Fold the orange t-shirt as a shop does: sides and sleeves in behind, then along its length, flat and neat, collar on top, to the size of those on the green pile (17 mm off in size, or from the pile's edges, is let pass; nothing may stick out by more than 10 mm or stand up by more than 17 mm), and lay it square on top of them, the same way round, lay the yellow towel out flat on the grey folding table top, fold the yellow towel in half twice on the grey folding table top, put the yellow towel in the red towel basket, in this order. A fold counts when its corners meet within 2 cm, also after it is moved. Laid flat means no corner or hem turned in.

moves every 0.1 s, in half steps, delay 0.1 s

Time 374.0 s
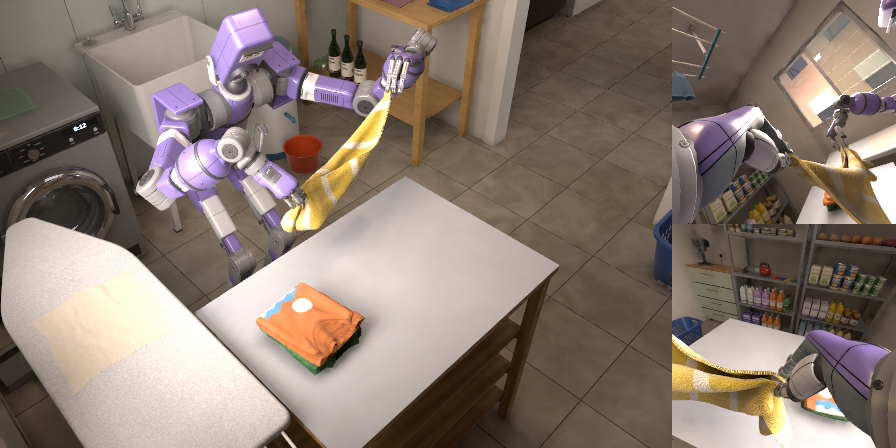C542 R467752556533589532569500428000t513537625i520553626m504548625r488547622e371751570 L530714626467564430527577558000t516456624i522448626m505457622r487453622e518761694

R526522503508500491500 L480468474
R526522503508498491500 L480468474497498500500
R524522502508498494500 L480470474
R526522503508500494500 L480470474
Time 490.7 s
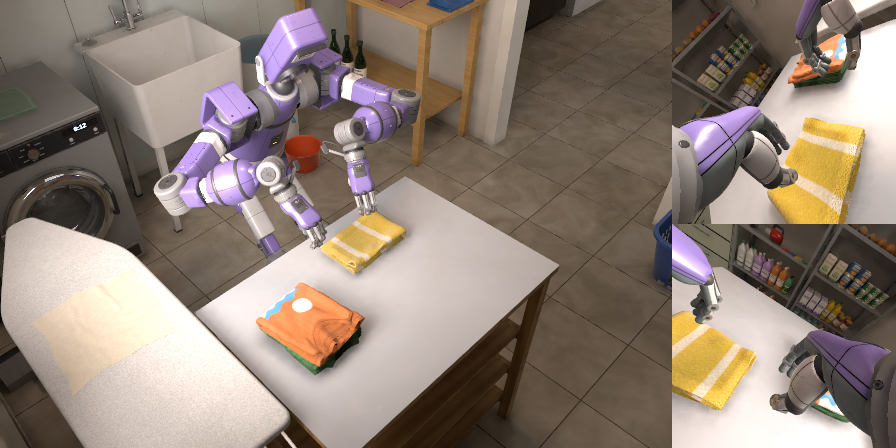C542 R473786556506600507572500430036t515521624i521572626m504573625r488573622e380761574 L509787587512599501477502597031t515477624i521430625m504430625r487430622e545754668

R519500515496502505500 L522498523498468506500e508494512
R519500515496504505500e526498490 L524498522498468506500
R517500517496504505500 L522498521499468507500
R519500515495502503500 L521498522498468509500
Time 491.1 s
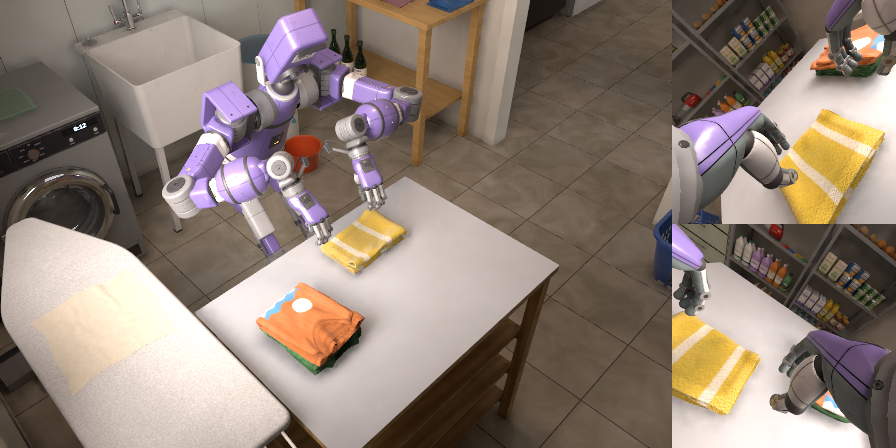C542 R477786560503600503570500428036t515521624i521572626m504573625r488573622e386761572 L513787592506600501454502589031t515477624i521430625m504430625r487430622e546754671

R517500514495502503500 L522498523496468507500
R516500515496502505500 L522498521498470506500
R511500509497502503500 L513500513499480504500
R503500503
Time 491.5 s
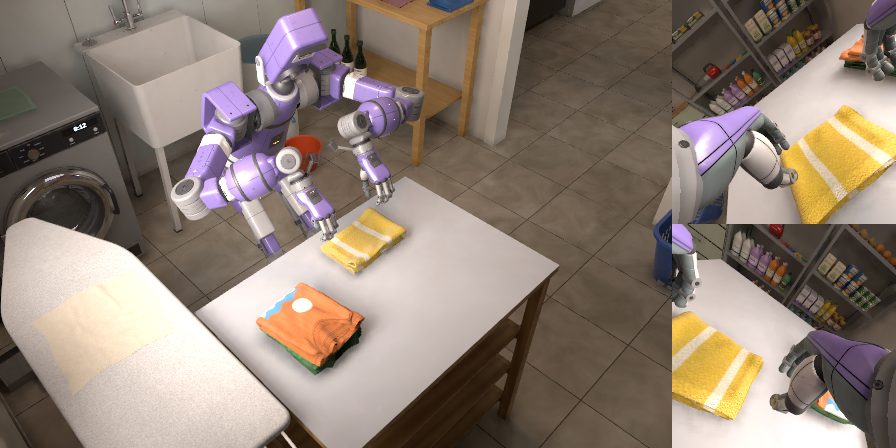C542 R481786563500600500569500427036t515521624i521572626m504573625r488573622e392762571 L518786596500600500435500576031t515477624i521430625m504430625r487430622e548755673

hold
hold
hold
R512510502501500498500t500497500i500503500m500503500r500503500 L503510497499500502500t500503500i500497501m500497500r500497499
R520522504503500497500t500491500i500509500m500508500r500509500 L505520497497500503500t500508500i500491501m500491500r500491499
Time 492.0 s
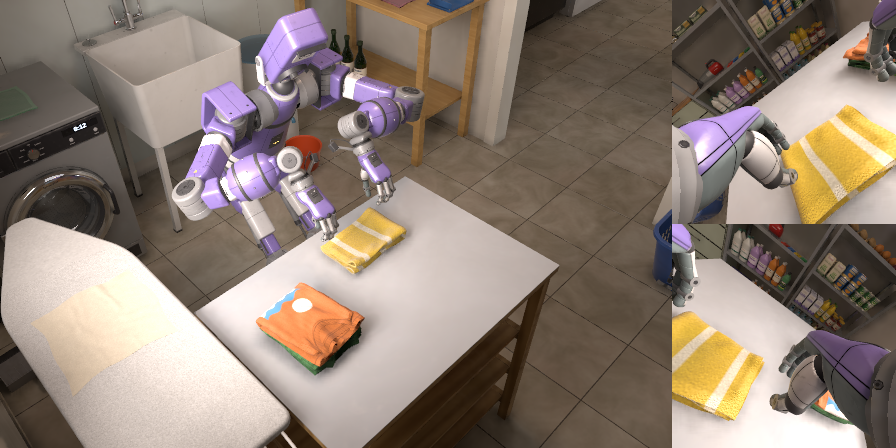C542 R481786563500600500568500427036t515521624i521572626m504573625r488573622e393762571 L518786597500600500434500575031t515477624i521430625m504430625r487430622e548755673

R523526506504500495500t500486500i500514500m500513500r500513500 L508526496496498505500t500513500i500486500m500486500r501488500
R522526505504500495500t500485500i500515500m500515500r500515500 L507526495496498505500t500516500i500484500m500484500r501485500
R520524504504500495500m500510500 L504524495496498505500t500513500i500488500m500488500r500487500
R522524505505500497500 L505524497496500505500
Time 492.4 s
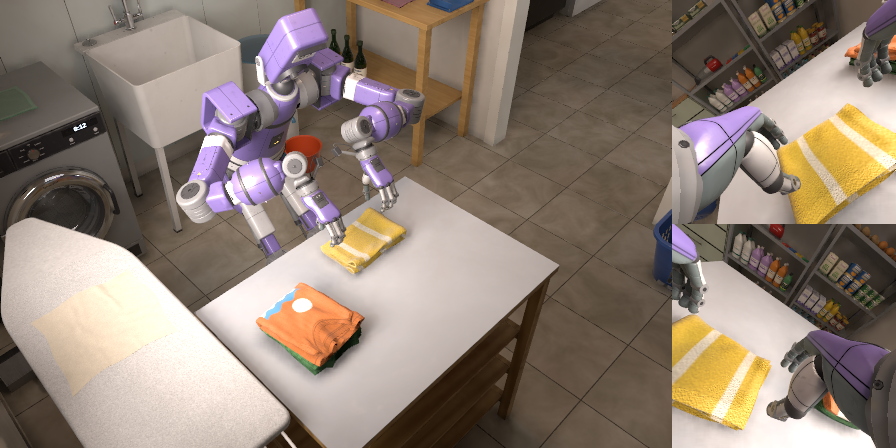C542 R486791564503600502568500427063t515508624i521586626m504586625r488586622e395765570 L519791596497600498433500574058t515489625i521416626m504416626r488417622e548759675

R522524505505500497500 L507524495495500503500
R522526505504500495500 L507524495495498503500e504510511
R522526505504500495500 L505524497496498505500
R522524505504500495500 L507524495496498505500
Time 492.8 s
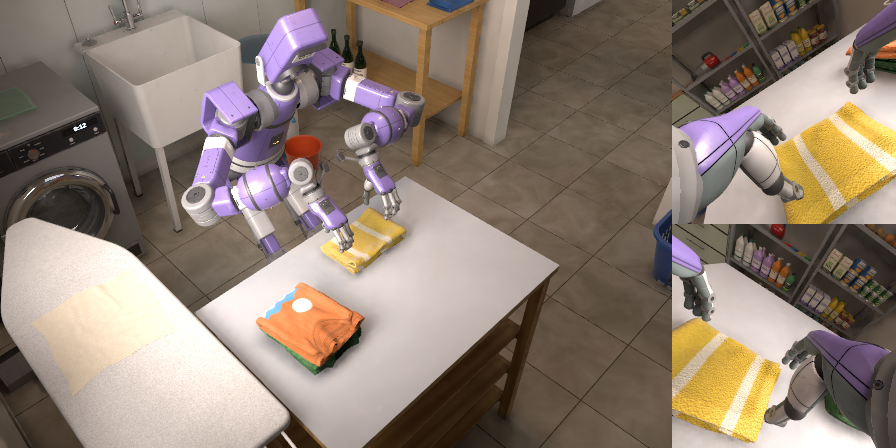C542 R490797565506600506568500427072t515503624i521591626m504590625r487591622e398768571 L520797594494600494433500574072t515497624i521410626m504409626r487409621e549762677

R522522505504500495500 L507526495496498505500
R520524504504500495500 L507524498496500505500
R522524505504500495500 L505524497496500505500
R521524506504500495500 L505524497497498503500
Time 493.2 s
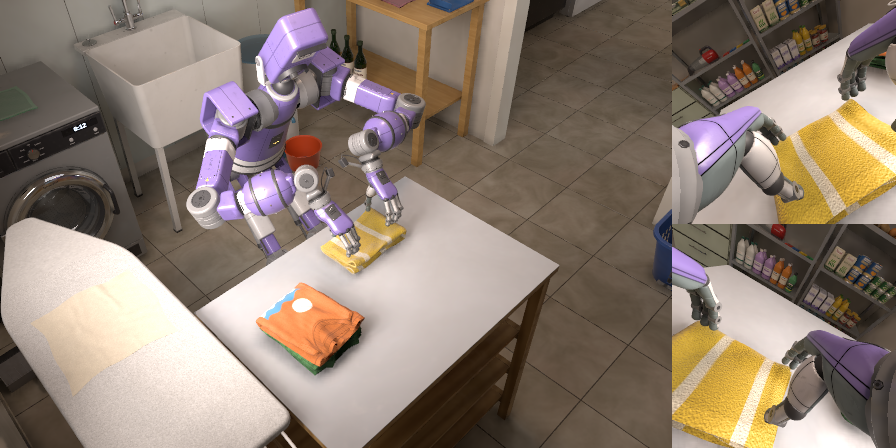C542 R495802566509599509568500427072t515503624i521591626m504590625r487591622e400772571 L521802593490599491432500573073t515497624i521410626m504409626r487409621e550766679

R513522503 L503522497
R503520500 L503518497497500500500
R501518498 L501518498
R501518498 L500518500
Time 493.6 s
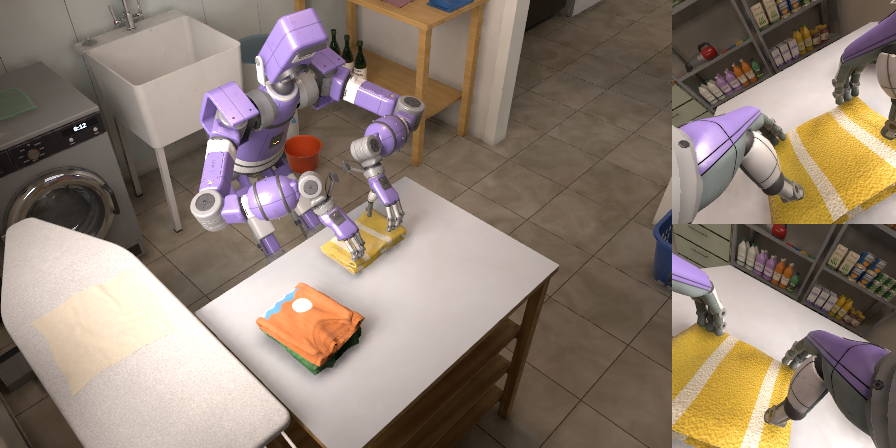C542 R498807567511599511568500427072t515503624i521591626m504590625r487591622e402775572 L522807593489599490432500573073t515497624i521410626m504409626r487409621e549769681

R501518498 L501518498
R500516500 L501518498
R500514500 L500516500
R500512500 L500512500
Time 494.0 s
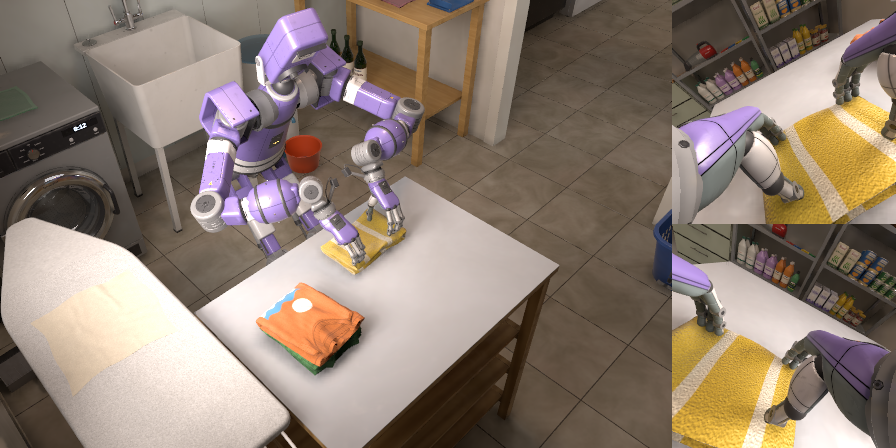C542 R499810566511599511568500427072t515503624i521591626m504590625r487591622e402776573 L522810592489599489432500573073t515497624i521410626m504409626r487409621e549771681

R500512500 L500510500
R500510500 L500510500
R500510500 L500510500
R500512500 L500512500
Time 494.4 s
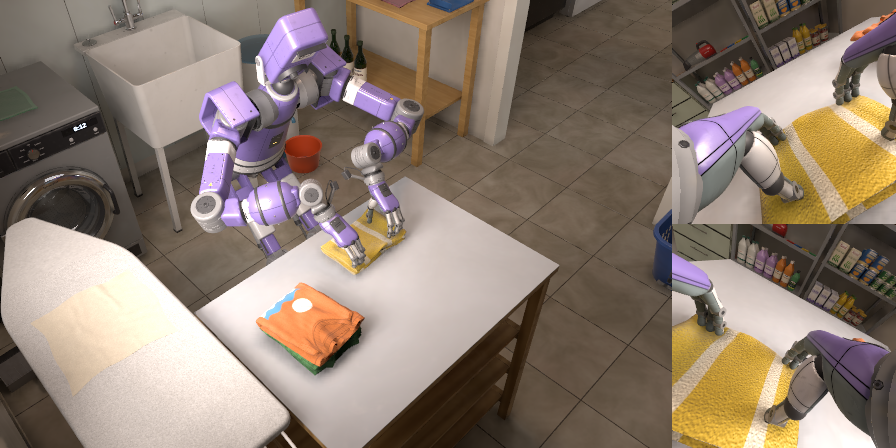C542 R499813566511599511568500427072t515503624i521591626m504590625r487592622e401777573 L522813592489599489432500573073t515497624i521410626m504409626r487409621e549772682

Lm501500500
hold
Rm500501500
Rt499500500 Li500499499r500501500
Ri500500499
R493506505 L495506503m500499500
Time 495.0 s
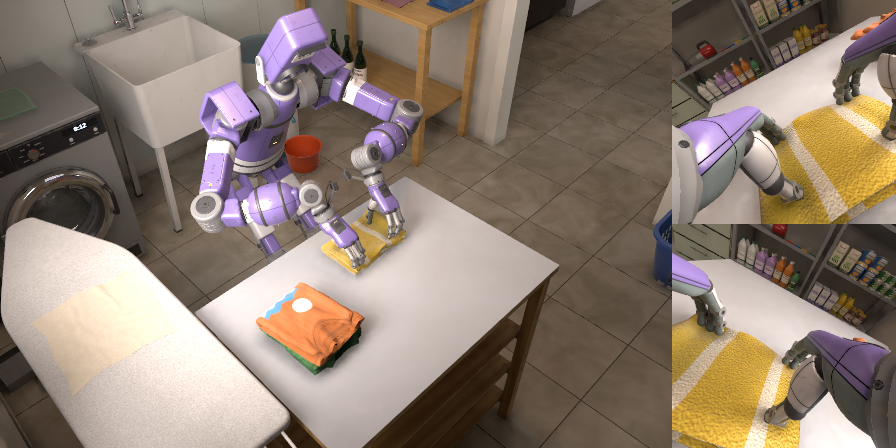C542 R499814566511599510568500427072t515503624i521591626m504590625r487591622e401778573 L522814592489599489432501573073t515497624i521409625m504410625r488409621e549773682

R488506511502502501500r500499500e490494500 L490506510502502501500t499499500r500500501e502496504
R485506516m500500501r500499500 L486506514
R485506516502502501500 L487506515502502501500
R485506516t499498501 L487506515502502501500i500501501m500501500r500502500
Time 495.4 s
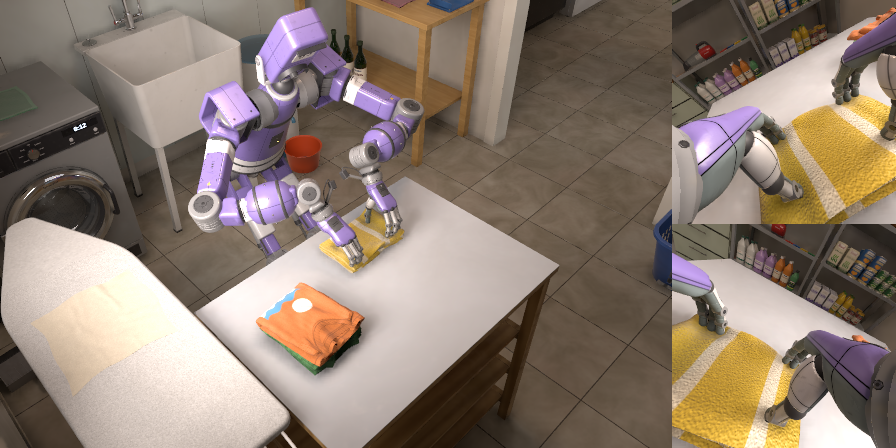C542 R496814569512599510568500426072t515504624i521591625m504592625r488592622e399777573 L520814594489599489432501574073t515496625i521408625m504408625r488407622e549772682

R485506516502502501500i500499501 L489506514502502501500t500502500m500502500r500503500
R483506514502504501500t499498500r500498500 L487506513
R484506513t500497500i500497501r500497500 L487506513502502501500i500501500
R490506510t500503500i500494500m500498500r500493500
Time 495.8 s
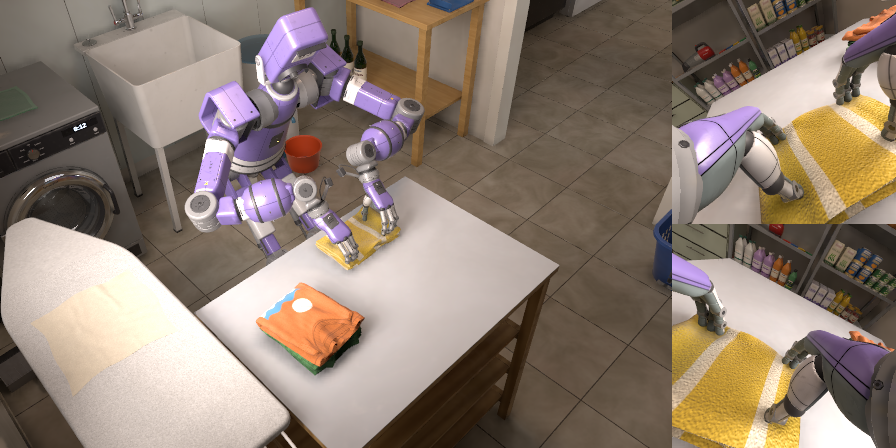C542 R494814572512599510566499425072t515504625i521591626m504592625r488592622e397777574 L518814597489599489433501574073t515496625i521409626m504408625r488408622e549773683

Rt500509500i500492500m500497500 L496506505m500502500
Rt500513500i500491500m500496500 Lt499502499
Rt500510500r500496500 Lm499502500r499502500
Rt500505500m500496500r500494500
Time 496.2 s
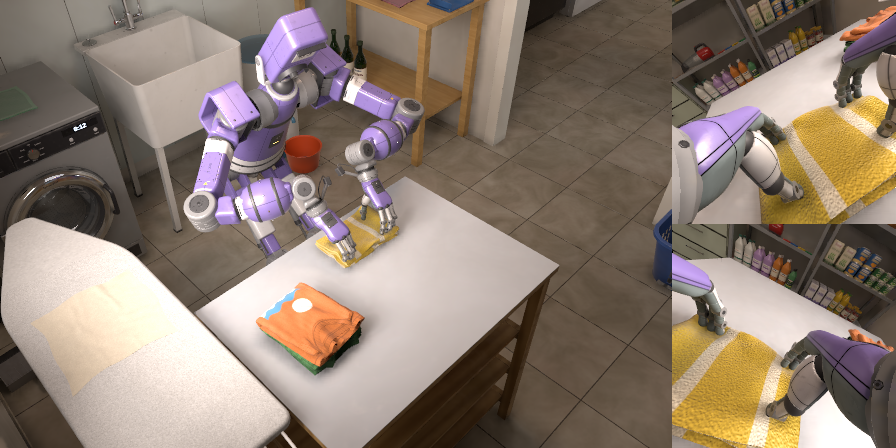C542 R493814573512599510566500425059t516511625i521582626m504588625r488586622e396777574 L517814597489599489434501575073t515497624i521409626m504409625r488408622e549773684

Rt500502499i500496500m500495500r500492500 Lr499502500
Rt499500499 Lt499501500i500500499r500502500
Rm500497500r500494500 Lm500502501
Rt499502499i500497499m500497500r500494500
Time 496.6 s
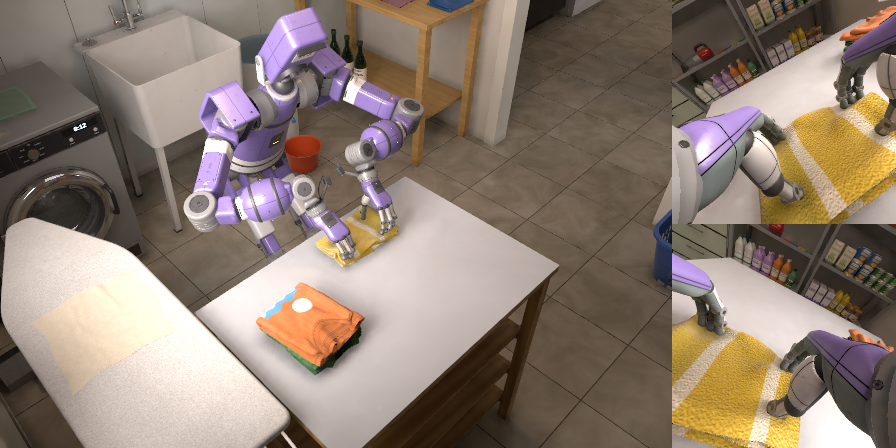C542 R493814573512599510566500425054t516512625i521579626m504583625r488580622e396777574 L517814597489599489434501575073t515497624i521410625m504409625r487409621e549773684

Rt499502500 Lm500501501
Ri500498500m500498500r500496500 Lt499501501i500500501r500501500
Rr500497500
Rt500501500 Lm500501500
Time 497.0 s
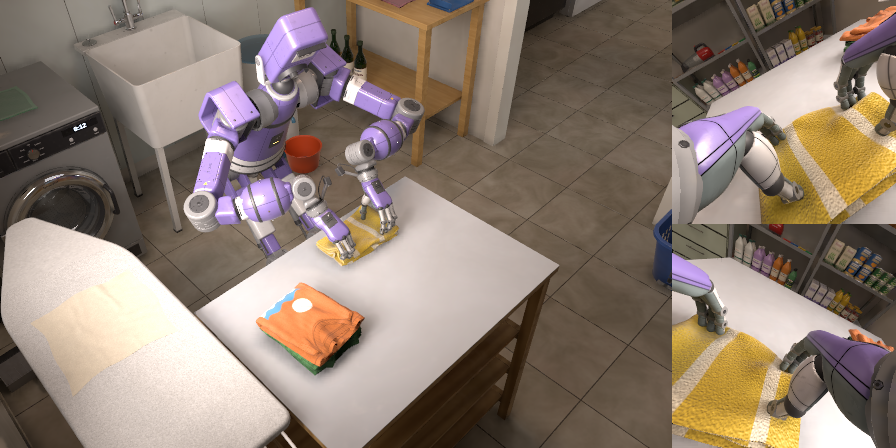C542 R493814573512599510566500425051t516513624i521577625m504580625r488576622e396777574 L517814597489599489434501575073t515497625i521409625m504410626r488409621e549773684

Rt499497500i500505500m500504501r499504500 Lt499502500
Rt499491500i500513500m500510501r499513500 Lt500498500i500502500r500505500
R500504500t499488500i500516500m500513501r500516500 L499504502t500493500i500505500m500502499
R498502499t500488500i500514500m500512500r500516499 Lt500488500i500507500m500504499
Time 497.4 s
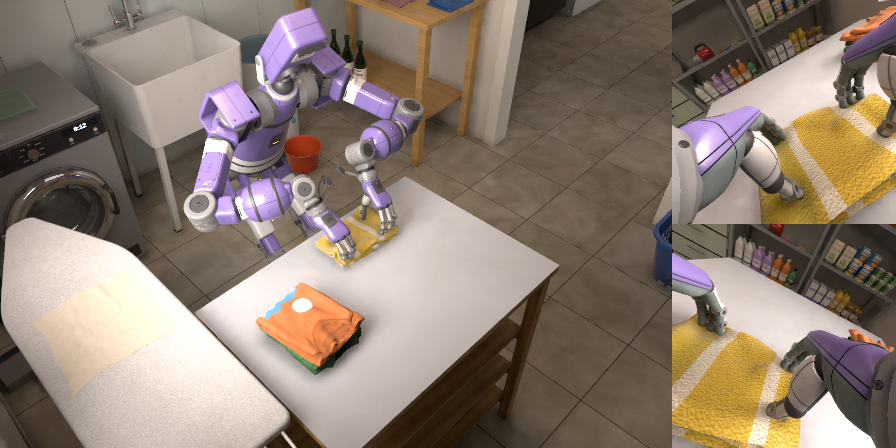C542 R493814573512599510566500425062t515508625i521585626m504586625r487584622e396777574 L517814598489599489434501575071t515496625i521410626m504410626r488411621e549773684

Rt500491499i500509499m500509499r500512499 Lt500490500r500504500
Rt500494499i500506499m499506500r500508499 Lt500495500m500504501r500506500
Li500503500m500504501r500507500
R500504500r500501500 Lt500500499m500504500r500506500
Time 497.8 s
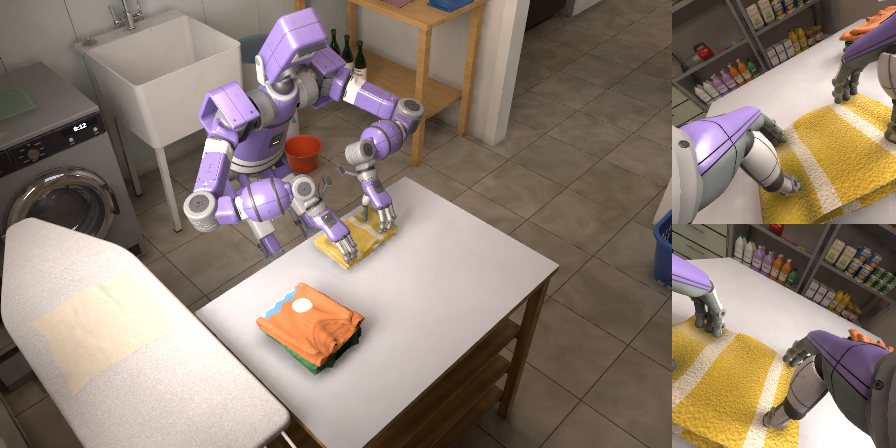C542 R493814573512599510566500425082t515499624i521597625m504595625r488598621e396777574 L517813598489599489434501575058t515488625i521416626m504414625r488416621e549773684

Rr500499500 Lr500505500
Rt499499500i500499500m500501500 Lm500503500r500504500
Rr500498500 Li500502500r500504500
Rt499500500i500498500r500497501 Lm500502500r500504500
Ri500498500r500497501 Lm500502500
Rt499501500m500501500r500497501
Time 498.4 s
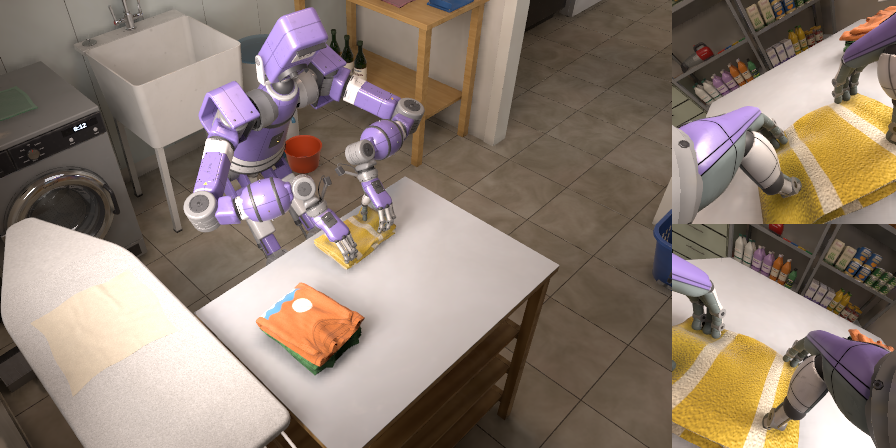C542 R493814573512599510566500425083t515498624i521596625m504595625r488597621e396777574 L517813598489599489434501575056t515489624i521419626m504418625r488422621e549773684

Rr500497500
Ri500499501m499500501 Lr499503500
Rt500499501i500501501m499503501r499500500 Lt499500500r499501500
L499502502t500504500i500495500m500496500r500494501
Ri500501500m500503500r500501500 Lt500509500i500490500m500490500r500486500
Rt500498500i500501500m500502500r500499500 L500502500502500501500t500510500i500488499m500489500r500484500
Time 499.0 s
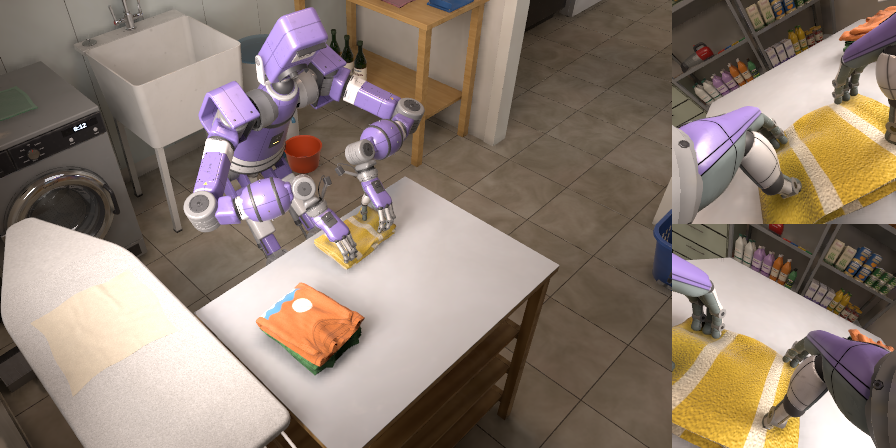C542 R493814573512599510566500425082t515498625i521596626m504595626r487596622e396777574 L517813598489599489434501575060t515491624i521416626m504416625r488420622e549773684

Rt500503500i500498500m500499500r500495500 Lt500509500i500491499m500490500r500487499
Rt500508501i500495501m500498500 Lt500507500i500495500m500494500r500491499
Rt500513501i500493501m500496500 Li500499500m500496500r500494499
Rt500510501 Lt499503500r500495500
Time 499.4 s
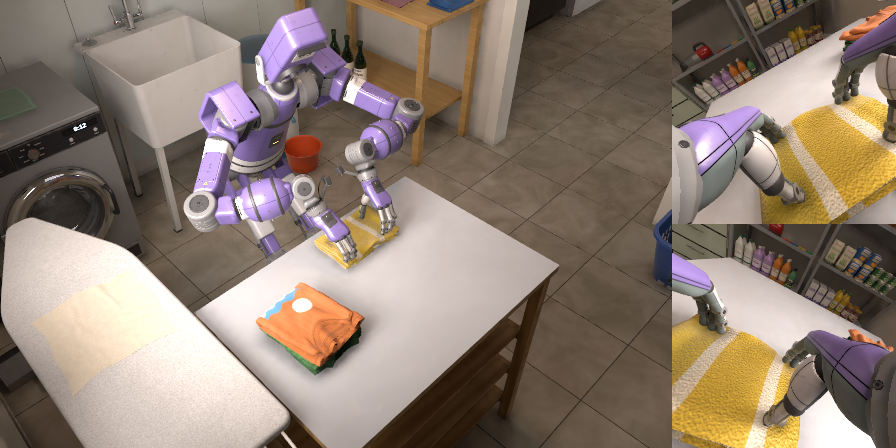C542 R493814573512599510566500425077t515501626i521593626m504594625r487593621e396777574 L517813598489599490434500575081t515501624i521405625m504406625r488405621e549773684

Rt500505500i500498500m500498500r500498500 Li500501500m500498501
Rt500499499i500500499r500497500 Lt499500500r499498500
Rt500497499i500501499 Li500502500r499500500
R497504503t500497499r500497500 L499504502t500495501i500504501m500502500r500508500
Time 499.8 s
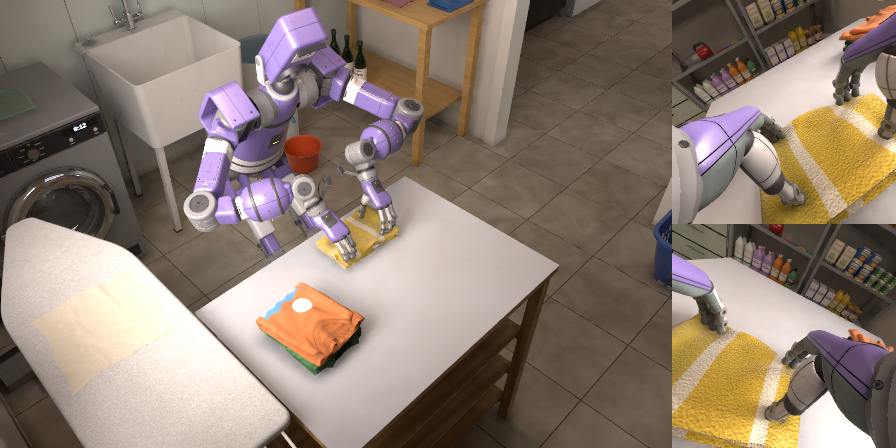C542 R493813573512599510566500425069t515506626i521590626m504592625r487591621e396777574 L517813598489599490434500575083t515503624i521406625m504404626r488402621e549773684

R491504508m500499500r500496500 L494504508t500490501i500507501m500503500r500509500
R487504513 L490504512t500489501m500504500
R485504516i500499500m500498500r500497500 L487502515
R485504516r500497500 L487502515t500497500r500504500
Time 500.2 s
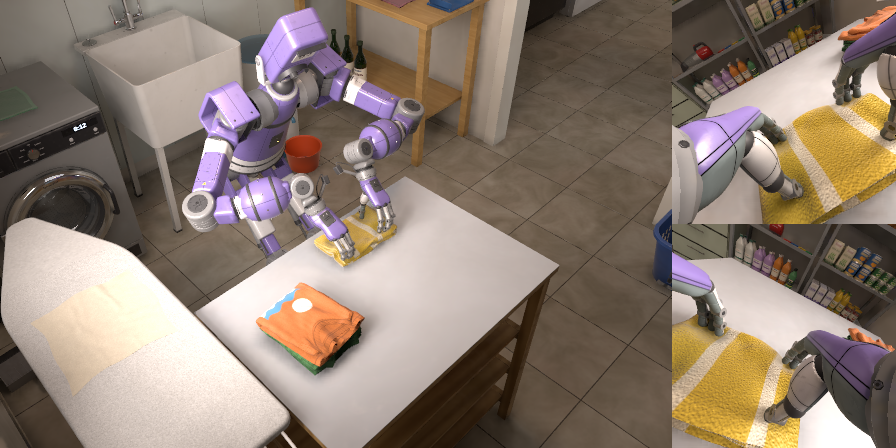C542 R491814574512599510566500425072t516504625i521591626m504591625r487588621e395777574 L516813599489599489434500575071t515495625i521412626m504407625r488410621e549773684

R485504516 L486504514t500501500m500502500r500504500
R485504516 L486504514t500503500r500504500
R485504516 L486502514t500504500
R483504514t499499500 L487504515t500504499i500500499e503496503
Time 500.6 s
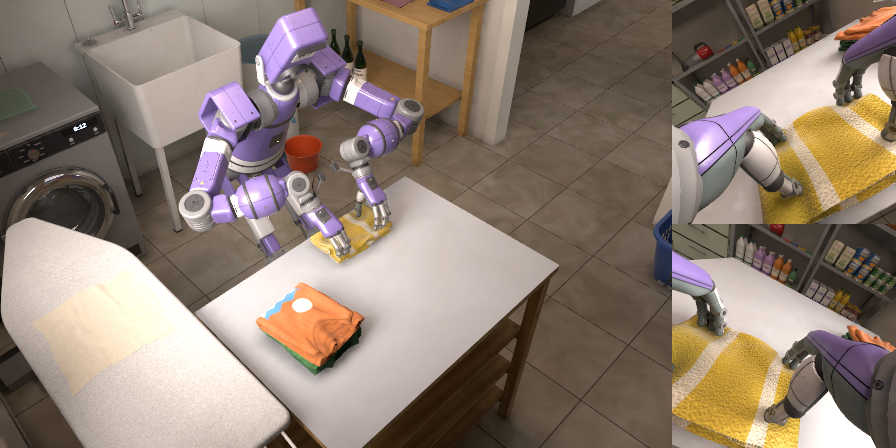C542 R488814578512599510566500425071t516504625i521591625m504590625r488586621e392777574 L513813602489599489434501575068t515493626i521413626m504409625r488413621e549774685

R483502514 L487504515
R485502516 L487502515t500502499i500499500
R486504514 L487502515t500501500i500501500m500501500r499503500
R485504516 L489504514i500501500
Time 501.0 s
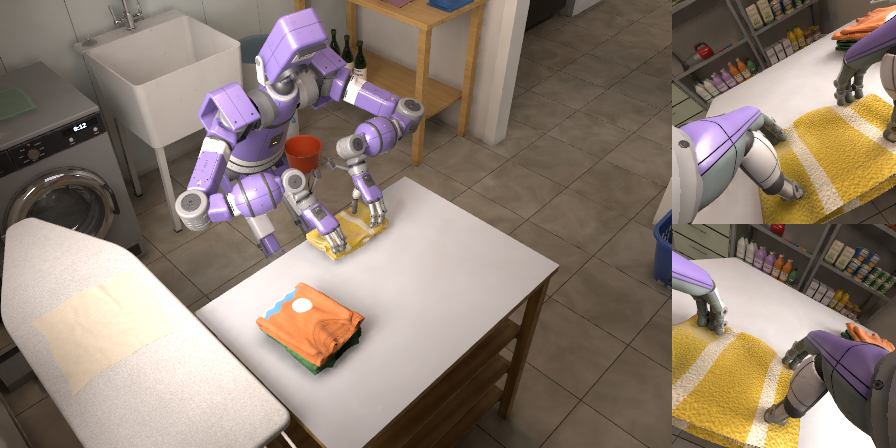C542 R485813581512599510566500425071t515504625i521591625m504590625r488586621e390776575 L510813605489599489434500575071t515496624i521412625m504409625r488413621e550774685

R485504516 L487504513
R487504513 L488502511m500501500
L494502508
hold
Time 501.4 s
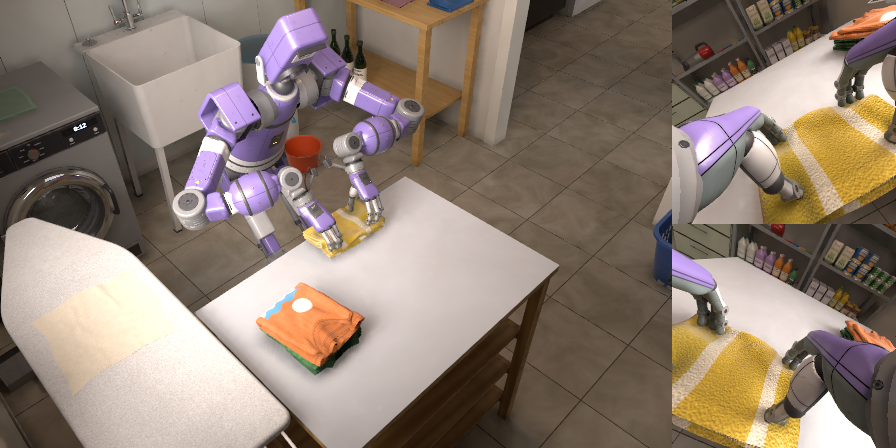C542 R482814584512599510566500425071t515504625i521591625m504590625r488586621e388776575 L508813608489599489434501575070t515497625i521413625m504409625r487415621e550774686

hold
Rt500499500
hold
Rt500496500i500503500m500503500r500503501 Lt500502500i500497500m500499500r500498501
Rt500492500i500507500m500508500r500510501 Lt500505500i500493500m500495500r500492501
Rt500490499i500509500m500511500r500512500 Lt500507500i500491500m500494500r500488500
Rt499492499i500508500m500509500r500513499 Li500493500m500494500r500489500
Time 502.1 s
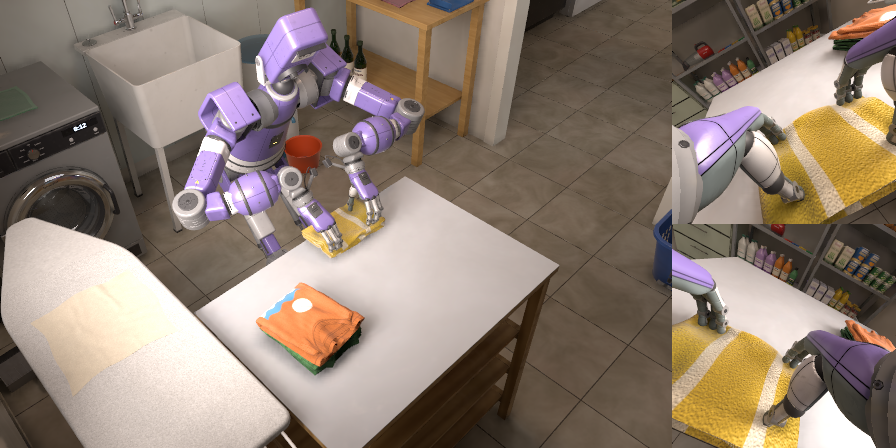C542 R482814584512599510566500425082t516499625i521596626m504595625r488593622e388776575 L508813608489599490434500575078t515500625i521408625m504406625r487410622e550774686

Rt499493499i500505499m500507500r500510499 Lt500504499m500496500r500491499
Rt499494499m500507500r500507499 Li500498500m500497500r500494499
Ri500499500 Lt500503499r500495499
Rm500506500
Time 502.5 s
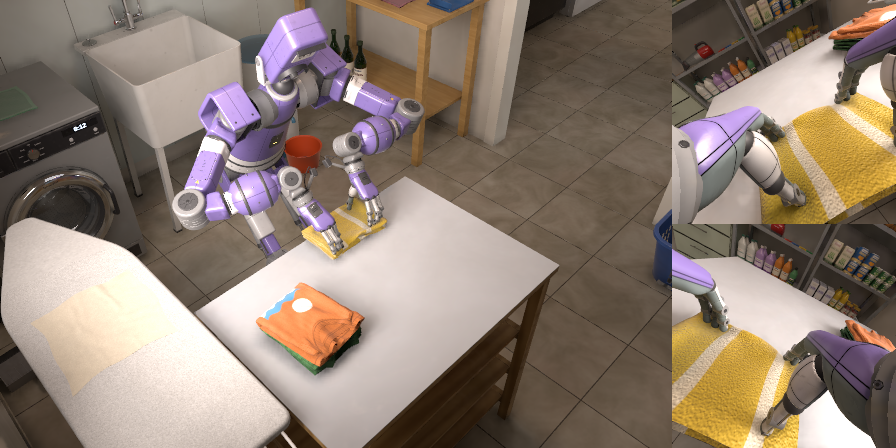C542 R482814584512599510566500425093t515491624i521600626m504600625r488605621e388776576 L508813608489599490434500575087t515504624i521403626m504402625r488401621e550774686

Rr499500500
Rt500504501i500504499m500498500r500494500 Lr499498500
Rt500510502i500501499m500494500r500492501 Lt499500500r499499500
Rt500515503i500498500m500493500 Lm500500501
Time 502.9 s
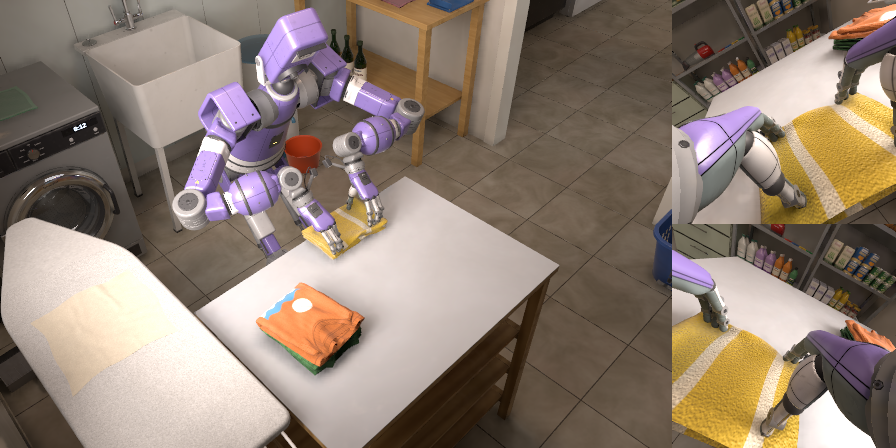C542 R482814584512599510566500425094t515492624i521600626m504603625r487602621e388776575 L508813608489599490434500575088t515505624i521402626m504401625r488400621e550774686

Ri500496501m500494500r500496500
Rt500506501i500498501r500496500 Lr499500500
R500502500t500501499i500501500 Lt500499501m499500500
Rt499498499m500499500
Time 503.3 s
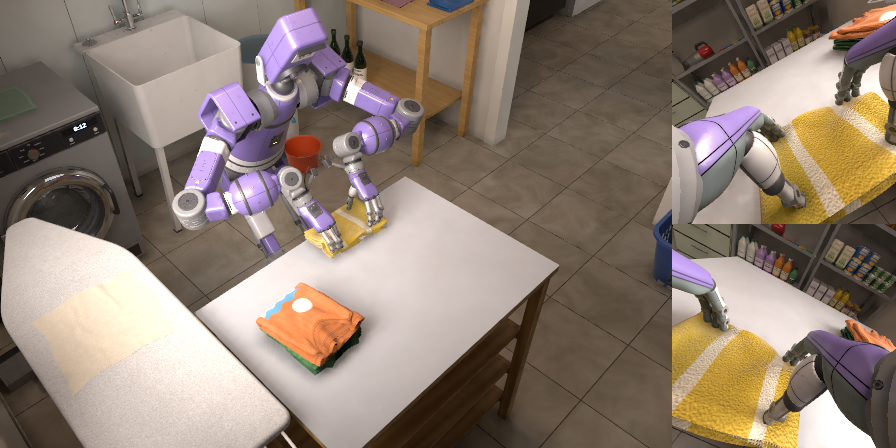C542 R482814584512599510566500425081t516501626i521597627m504597625r488596621e388776575 L508813608489599490434500575088t515505624i521402626m504402626r487400621e550774686

Rt499497499i500502499 Lm500501500r500500501
Rr500498500 Lt500499500m500499500r500503500
R500500500 L500500500t500495501i500503501m500501500r500506500
R500490500t500498500 L501490498t500490501i500506501m500502500
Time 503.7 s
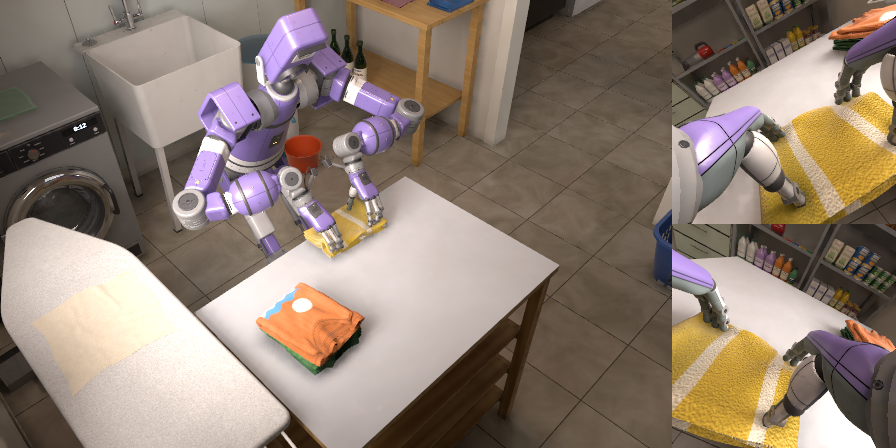C542 R482814584512599510566500425084t515499625i521599626m504597625r488595621e388776575 L508813608489599490434500575087t515504625i521402626m504402626r488402621e550774686

R499480502e502486494 L501480498t500489501i500506501m500503500
R499476502 L501476498
R500472497i500501500 L503472500t500497500i500502500m500502500r500502500
R499468492501500498500t500495499i500502499m500505500r500508500 L506470499499500502500t500510499i500494499m500498500r500495500
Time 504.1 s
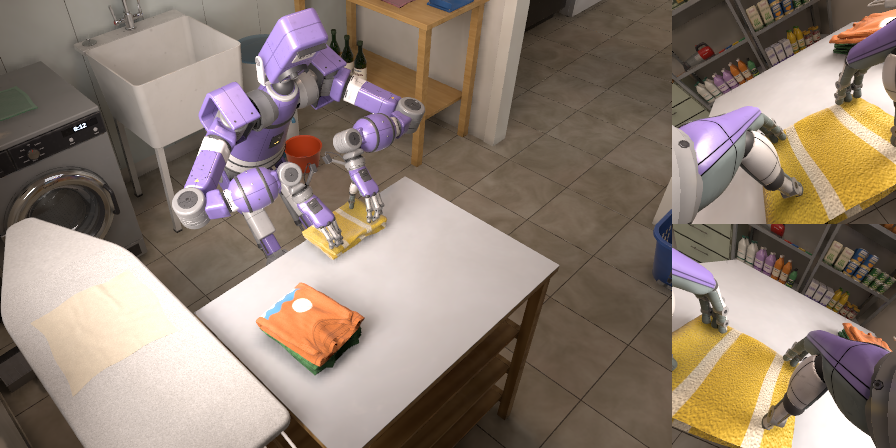C542 R482809584512599510566500425086t515497625i521599626m504597625r488594622e388774575 L508809608488599490434500575071t515493626i521409627m504405626r487407622e550773685

R496464486503500497500 L508466499497500503500r500495500
R494466485503500497500i500501500 L510464498496500505500
R497464485503500497500 L507464498t500503499e507478504
R497464485503500497500 L507466498497502503500e508478506
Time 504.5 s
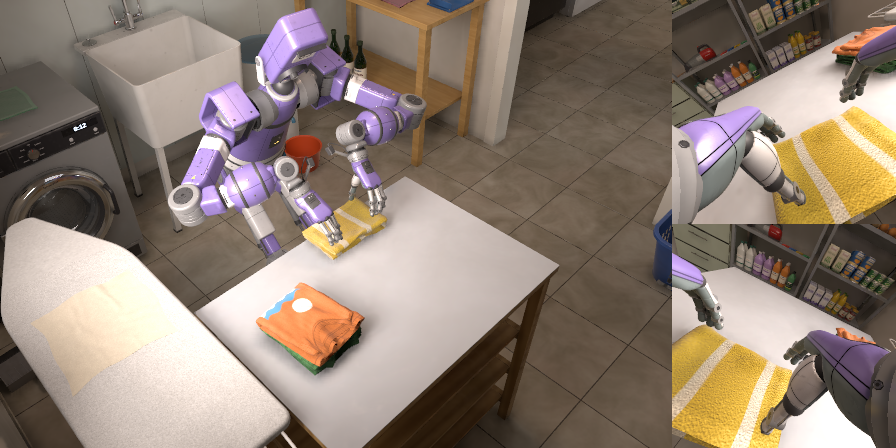C542 R481802581514598512566500425094t515493624i521602625m504601625r488601622e387771574 L509802607486598488434500575085t515503625i521403626m504403626r487402622e551770686

R496468486503502497500 L508468499497500503500e508484509
R498482493 L506482499e505490504
R500494497501500498500
hold
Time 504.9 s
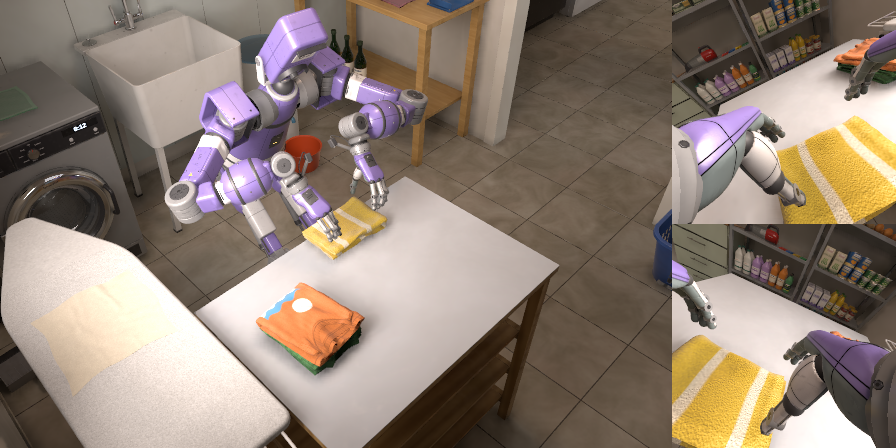C542 R481796579515598513566500424094t515492624i521601626m504601625r488602622e385768574 L511796607484598487434500575086t515504624i521403626m504403626r487402622e552766687

hold
hold
B499499500
B493495500
B484487500
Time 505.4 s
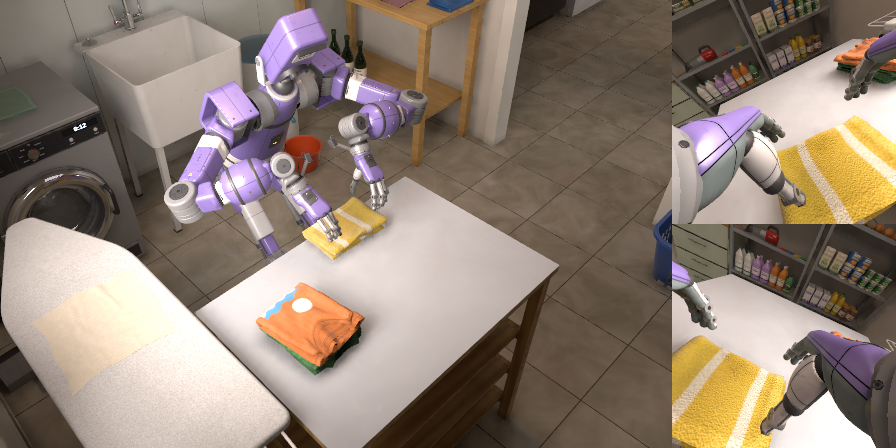C542 R481796579516598514566500425094t515492624i521601626m504601625r488602622e385768574 L510796607484598487434500575086t515504624i521403626m504403626r487402622e552766686

B474479501
B467473501
B464470501
B466472500
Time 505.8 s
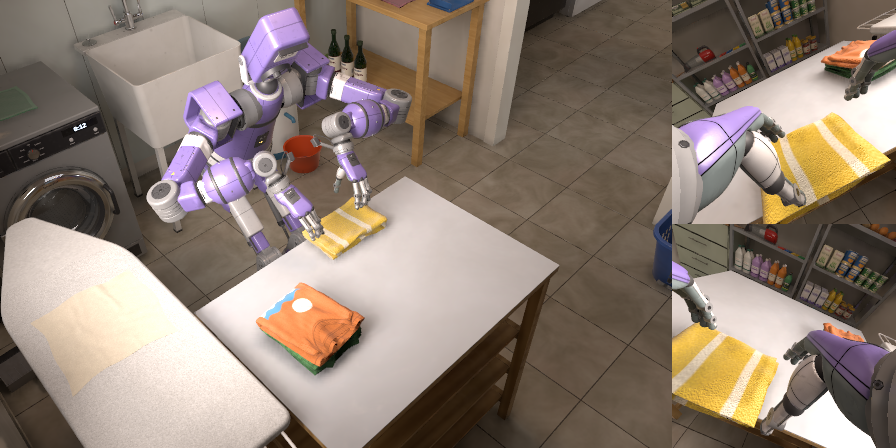C542 R466796581516598514566500425094t515492624i521601626m504601625r488602622e373768575 L495796609485598487434500575086t515504624i521403626m504403626r487402622e539766688

B471477500
B480484501
B491492501
hold
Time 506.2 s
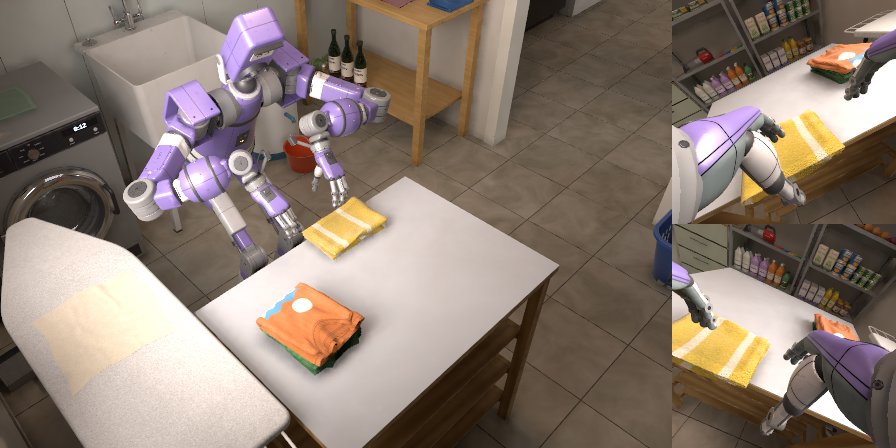C542 R451796583516598514566500425094t515492624i521601626m504601625r488602622e356768578 L480796612485598487434500575086t515504624i521403626m504403626r487402622e523766691

hold
hold
hold
hold
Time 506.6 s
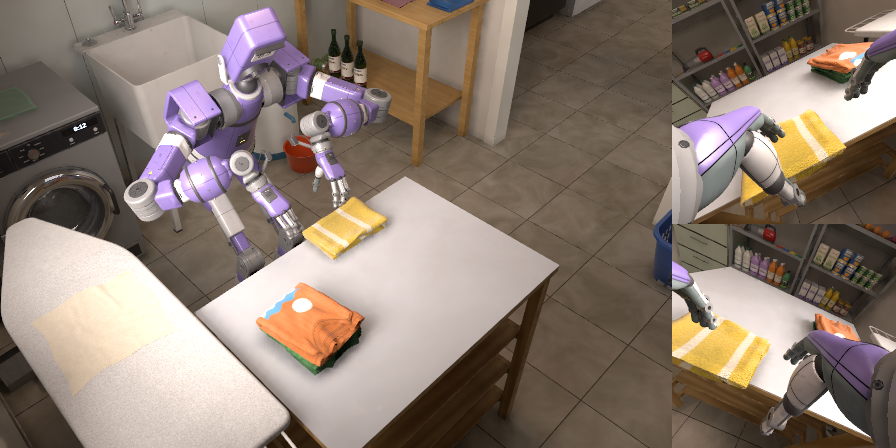C542 R452796583516598514566500425094t515492624i521601626m504601625r488602622e356768577 L482796611485598487434500575086t515504624i521403626m504403626r487402622e523766691

hold
R510502500492500491500t500502500i500499500m500498500r500498500 L509502502491500492500t500498500m500501500r500502500
R517502501484498482500t500508500i500493500m500492500r500493500 L516502503480500486500t500493500i500506500m500507500r500507500
R522502502482498478500t500512500i500489500m500487500r500488500 L519502502477500484500t500488500i500511500m500512500r500512500
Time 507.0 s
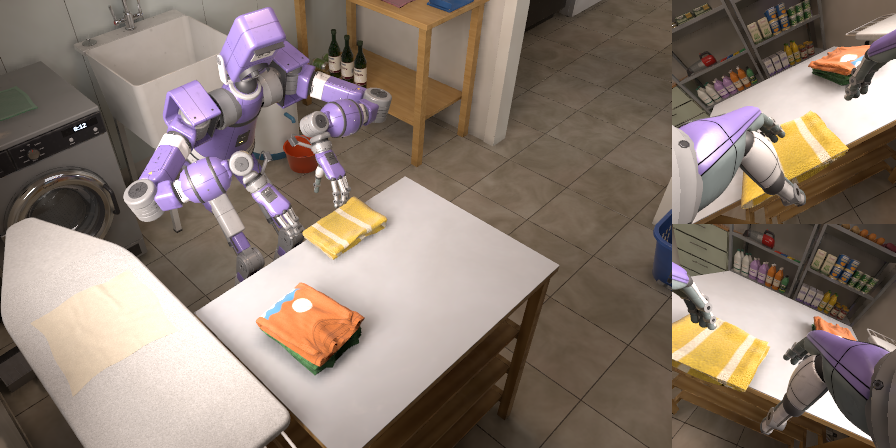C542 R453797583520597510566494425091t515494624i521600626m504600625r488600622e356768578 L483797611488598482434506575084t515502624i521403626m504403626r487403622e523766692

R520502501484498479500t500511500i500490500m500487501r500488500 L519504502477500484500t500489500i500510500m500512500r500512500
R520504501484498479500t500510500i500490500m500490501r500489500 L517504501479502485500t500496500i500508500m500505500r500505500
R523504501482498478500t499505500i500497500m500495500r500495500 L517504501479502485500t500497500i500503500m500503500r500503500
R522504502482498478500t500504500i500497500m500497500r500497500 L519504502477500484500t500499500i500499500
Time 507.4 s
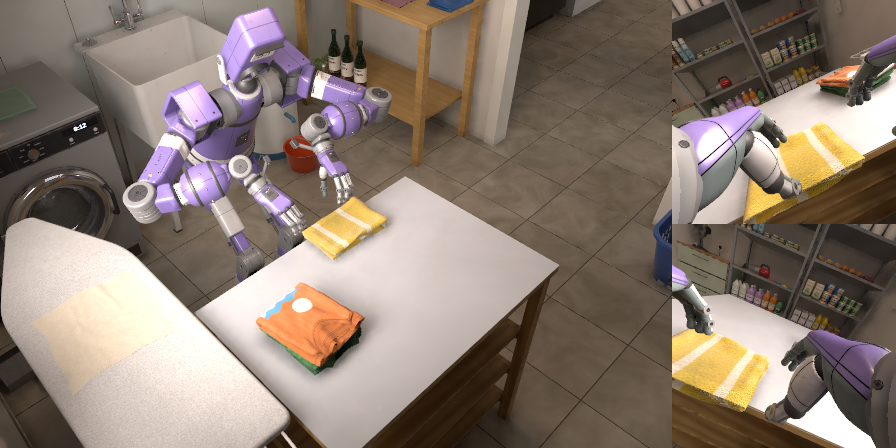C542 R458797583536593498565474428062t515508625i521586626m504585626r488585622e354772579 L487797611499594466436526572061t515492625i521415626m504415626r487415622e524770698

R522504502481498479500t500501500i500501500 L519504502477500484500t500491500i500503500m500504500e502514533
R523504501481498479500t500508500i500496500m500497500 L519504502477500484500t500499500i500500499m500501500e502514533
R520504501482498478500t500501500i500497500m499500500 L517506504477500484500t500493499i500505499m500502499e499520533
R511508509482500478500t500506500m500498500 L509508508477500484500t500503500i500501500m500499500e496528533
